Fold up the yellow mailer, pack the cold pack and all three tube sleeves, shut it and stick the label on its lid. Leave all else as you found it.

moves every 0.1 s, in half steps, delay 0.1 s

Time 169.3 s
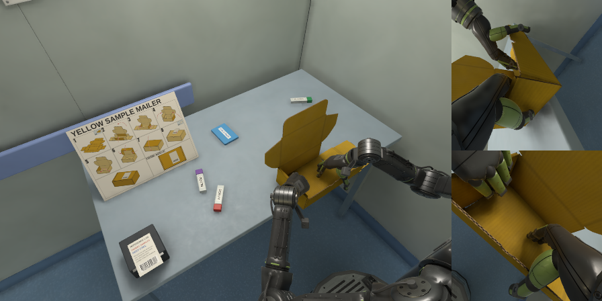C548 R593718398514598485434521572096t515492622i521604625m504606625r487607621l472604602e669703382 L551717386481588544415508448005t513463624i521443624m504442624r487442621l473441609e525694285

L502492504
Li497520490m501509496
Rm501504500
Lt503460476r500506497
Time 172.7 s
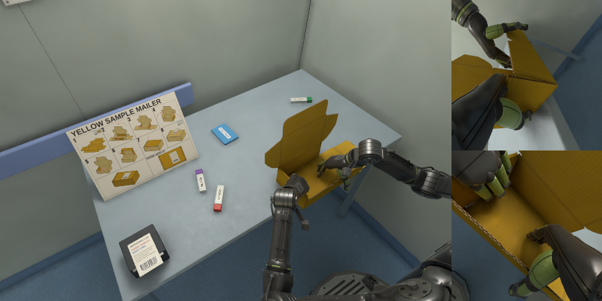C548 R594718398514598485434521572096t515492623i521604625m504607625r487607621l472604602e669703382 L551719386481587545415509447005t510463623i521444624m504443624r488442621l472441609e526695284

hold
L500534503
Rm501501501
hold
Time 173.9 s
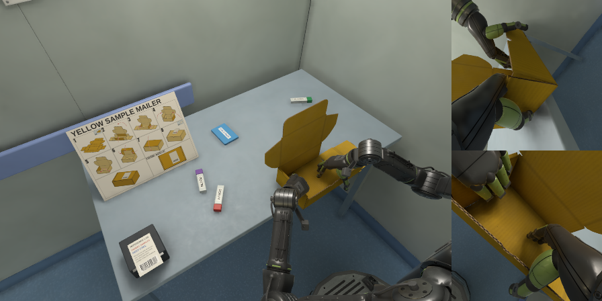C548 R594718398514598485434520572096t515492622i521604625m504607624r487607621l472604602e669703382 L551719386481587545415509447005t510463623i521444624m504443624r488442621l472441609e526695284

Rt501500500
hold
hold
R504534501m502500502
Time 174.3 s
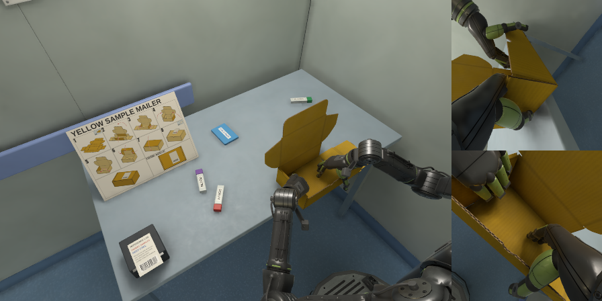C548 R593718398514598486434520572096t516492622i521604625m504606625r487607621l472604602e669703382 L551719387481587545415509447005t510464623i521444624m504443624r488442621l472441609e526695284

hold
hold
R504534498t499500500m502501502
hold
Rm502502502
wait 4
Rm502503502
hold
hold
hold
Rm502504502
hold
Rm502504501
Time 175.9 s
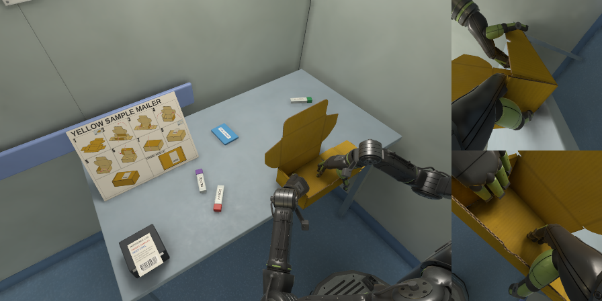C548 R593718398513598487434519572096t516492622i521604625m504605626r487607621l472604602e669703382 L551719387481587545415509447005t510464623i521444624m504443624r488442621l472441609e526695284

hold
hold
Rm502505500
hold
hold
hold
hold
Rm502505501
hold
hold
hold
hold
Rm502506501
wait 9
Rm501507501
hold
hold
hold
Rm502507501
hold
hold
hold
Rm502508500
hold
hold
hold
hold
Rt500499501
Rt500497501m502508499
Rt500497500
hold
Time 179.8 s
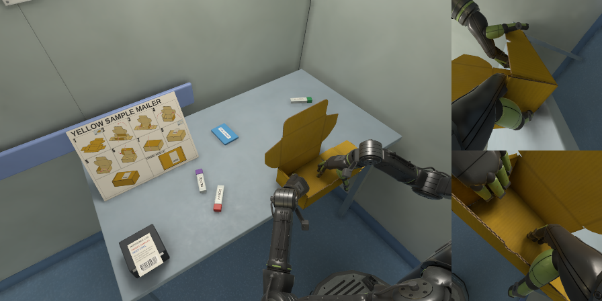C548 R594718398513598486434519572096t515488623i521604625m504607625r487607621l472604602e669703382 L551719387481587545415509447005t510464623i521444624m504443624r488442621l472441609e526695284

Rt500499500
Rt499500500
hold
Rt500501500
hold
hold
Rm502508501
hold
hold
hold
hold
hold
hold
hold
hold
hold
hold
hold
Rm502509500
hold
hold
hold
hold
hold
hold
hold
hold
hold
hold
Rm503510500
hold
hold
hold
hold
hold
Rm502510499
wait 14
Rm501509500
hold
hold
hold
hold
hold
hold
hold
hold
hold
hold
Rm502509500
hold
hold
hold
hold
hold
Rm502510500
hold
hold
hold
hold
Lt506484495
L502534501t506487496i499503499m500500499
L502538501t506489497i499502499m500499500
L500542503t505491498i500501500
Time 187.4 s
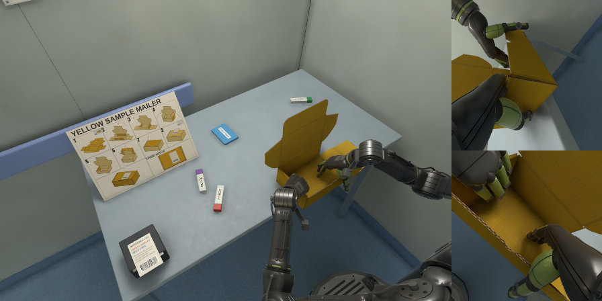C548 R594718398513598486434519572096t515488623i521604625m504606625r487607621l472604602e669703382 L551719387481587545416509447006t510464624i521444624m504442624r488442621l472441609e526695284

Lt505491498r500500501
L500542500t505492498
L499542502m500499501
L499544502i499500500r500501499
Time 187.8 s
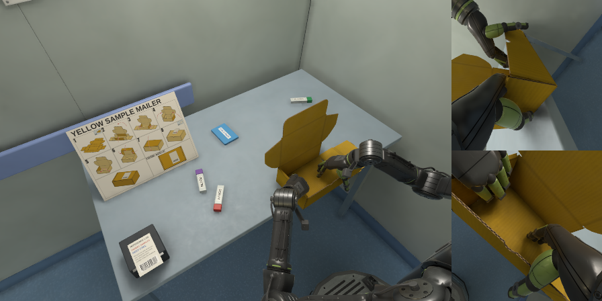C548 R594718398513598486434519572096t515488623i521604625m504607625r487607621l472604602e669703382 L551720387482588544416509447007t511465624i521445624m504442624r488442622l472441609e526695285

Lt505492498r500502499
L497544500i500499500r500501500
L497544500
Rm502509499
L497546500
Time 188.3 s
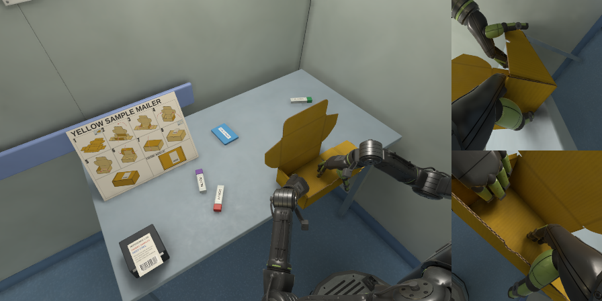C548 R594718398513598486434519572096t515488623i521604625m504607625r487607621l472604602e669703382 L551720387482588544415509447008t512466624i521445624m504441625r488444622l472441609e526695285

Lr500501500
hold
hold
hold
hold
hold
Rm502508500
hold
hold
hold
hold
hold
hold
Rm502508501
hold
hold
Rm502508500
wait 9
Rm501508499
hold
hold
hold
hold
Rm501507501
hold
hold
hold
hold
hold
Rm502507501
hold
hold
hold
hold
hold
hold
hold
hold
Lt504485496i500503500m500502499r500502499
Lt506474490i500508497m500505497r500503499
Lt508464483i499514494m500507496r500505498l501501500
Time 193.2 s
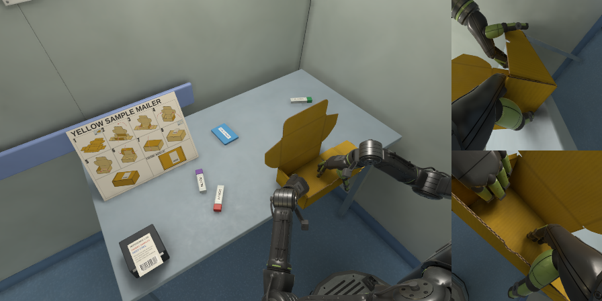C548 R594718398513598486434519572096t515488623i521604625m504606625r487607621l472604602e669703382 L551720387482588545415509447006t512466624i521445624m504443624r487444622l472441609e526695285

Lm500505498
hold
Rm501508500
L499544502
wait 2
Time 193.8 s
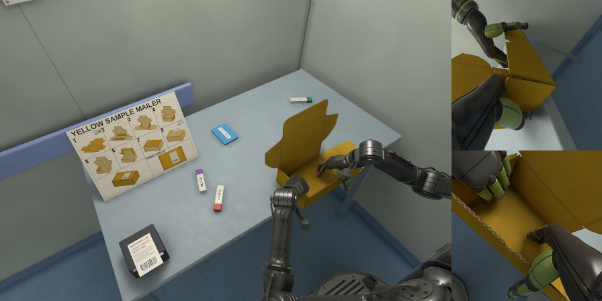C548 R594718398513598486434519572096t515488623i521604625m504607625r487607621l472604602e669703382 L551720387482588544416509447004t511464624i519446623m504445623r487444622l473442609e526695285

hold
hold
hold
hold
Rm502507500
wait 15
R503530500489502492500t500503501i500499500m502505500r500498500l500499500
R508510496493500495500t500507502m501501500r500495500l500496502 L497538500
R510486493499498502500t500511503i500497501m500498501l500497502 L497532500
R507462493503498507500t500515503i500497501m500493501 L497524500
R506448492507500510500t500518503i500495501m499493501 L498518499
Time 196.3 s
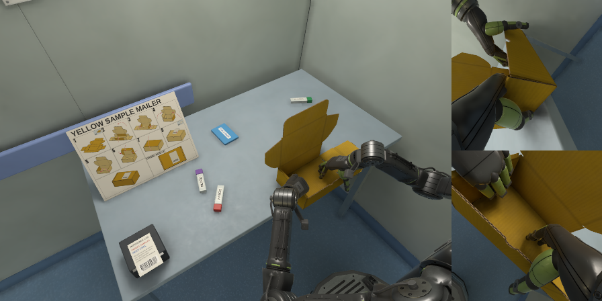C548 R595716396512599488432517572091t515497625i521599626m504606626r488602621l472601604e671703382 L551720387482588543415508447004t511464624i519446624m504445623r487444622l473442609e526695285

R509446494512498514500t500516501i499494501m500495500 L498512499
R514446498516496516500t500487498i500504499m500499500 L500506500
R516448499517496517500i500507498m500500499 L500506500
R517450500515496520500t500490497i500500498m500495499r500494500l500496502 L498506499
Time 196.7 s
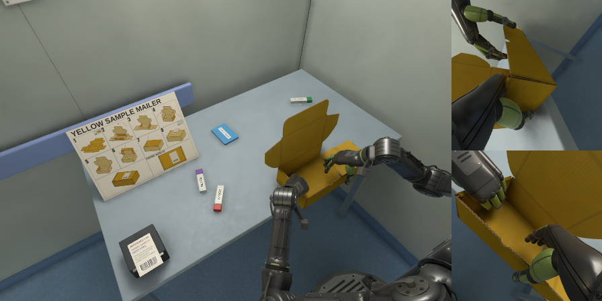C548 R596704396501600499430502571082t515502626i521598627m504601626r488602621l472601604e673702384 L551720387482588543415508448004t512464624i519445624m504444623r487444622l473442609e526695285

R529460508503502524500t500501500i500497500m500501500r500496500l500497502 L494506491502502501500
R542472517487508528500t500510501i500497500m500498500r500496500l500497502 L487506484502506501500
R548478522481512530500t500502499i500498499m500495500r500494500l500496502 L484506481500506500500
R548482522480512532500i500498499m500495500l500496502 L484506481500506500500t506468484i501516492m500505497
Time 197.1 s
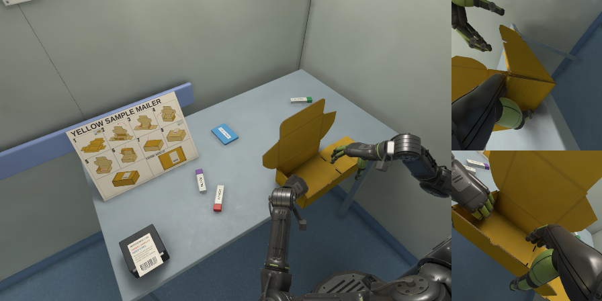C548 R602696399482598498433490574080t515502626i521596626m504599625r488597621l472597606e684705381 L550720385483588545414508450004t512463624i519444624m504444624r487445622l473442609e524694282

R550490519481512530500t500499499i500498499m500495500
R552498517481512530500t500503500m500498500 L496506492
R554504517480512532500t500516501i500492501m500495500
R554506517480512532500t500505500i500496500m500498500
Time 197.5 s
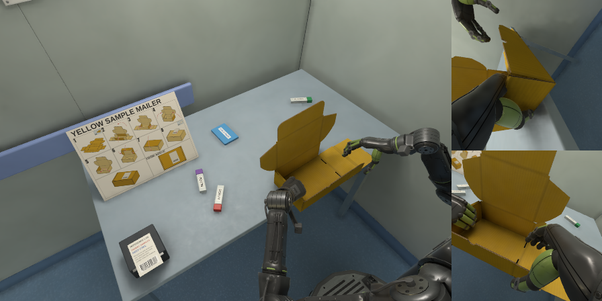C548 R612694402459590486443486581075t515503625i521592625m504593625r488592621l472593608e698710371 L548720384484588545413509452004t512463624i520444624m504444623r487445622l473442609e524693281

R553508516482510532500t500513499i500491500m500495500
R550512516482510532500t500492499i500503499m499500500
R549520518481512530500i500504500m500501500
R546526518481512530500
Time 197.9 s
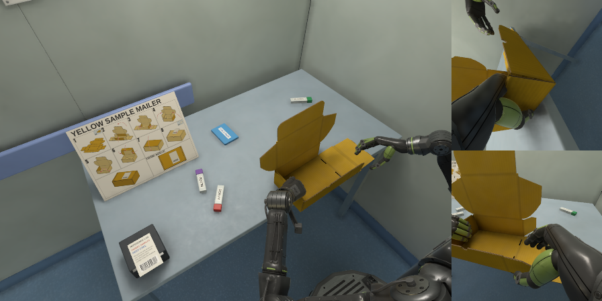C548 R623696406438575478453486587065t515509625i521588625m504589625r488592621l472593608e708715355 L548720384484588545413508452004t512463624i520444624m504444623r487445622l473442609e524693281

R543530519481512530500
R539530518482510529500
R525518510489506519500
R508506503
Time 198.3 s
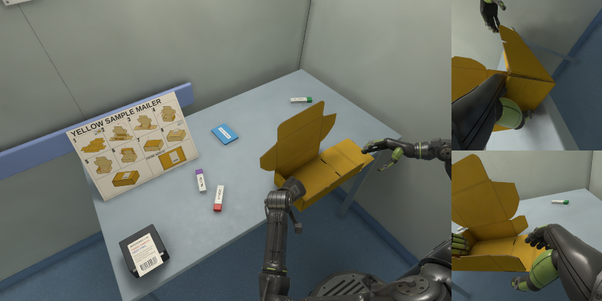C548 R631702410422557475463489592073t515503624i521591625m504591625r488592621l472593608e711717343 L548720384484588545413508452004t512463624i520444624m504444623r487445622l473442609e524693281

hold
hold
hold
hold
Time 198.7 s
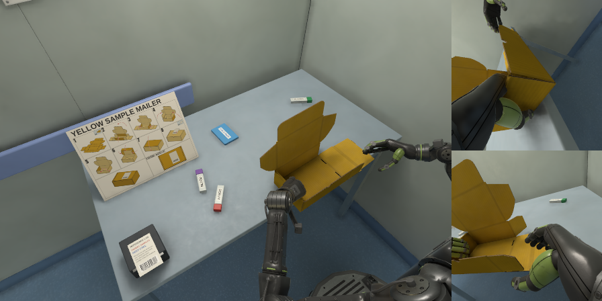C548 R631702410421556475463489592073t515503624i521591625m504591625r488592621l472593608e711718342 L548720384484588545413508452004t512463624i520444624m504444623r487445622l473442609e524693281

R501498498
R502496497
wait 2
Lt505468484
hold
L498504496496500502500t502483494i500509497m501503499r501502499
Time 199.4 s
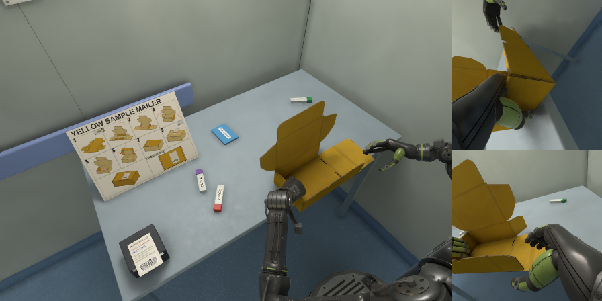C548 R631702409421556475463489592073t515503624i521591625m504591625r488592621l472593608e711717342 L548720384484588545413508452004t512463624i520444624m504444623r487444622l473442609e524693281

L498500496490498500500t501500500i500501500m500501500r500501500
L498496499486498500500t500502500i500498500m500498500r500498500l500498500
L499490502486496500500t501503500i500495500m499496500r500496500l500495500
L499486502486496500500t501511499i500488500m500488500r500489500l500491500
